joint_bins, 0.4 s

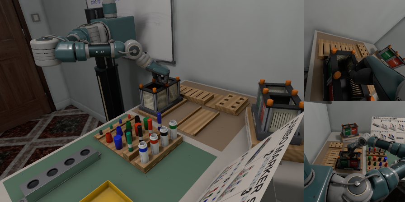R joints 93 61 -98 118 87 -46 9, 480 -92 118, -3 7 -100, 64 77 4, 0, tips 35 65 102, 20 42 63, 5 40 63, -10 38 58, -22 38 54. Torso joints 649. Base. Camera 1055 -723 490, -64 62 -46, 72 69 -8

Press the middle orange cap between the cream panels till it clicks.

142 139 139 150 135 111 141 0 128 128 128 128 128 128 129 129 129 128 128 128 128 128 128 128 128 128 128
